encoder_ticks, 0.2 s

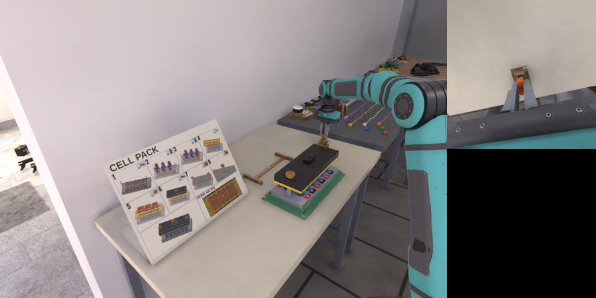R joints 35 22 83 1 75 47, 720 -464 48, 0 1 -100, 99 13 0, 11. Base. Camera 93 638 605, 71 -53 -46, -62 -78 -5
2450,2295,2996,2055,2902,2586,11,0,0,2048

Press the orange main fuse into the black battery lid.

2446,2276,2957,2055,2959,2590,0,0,0,2048
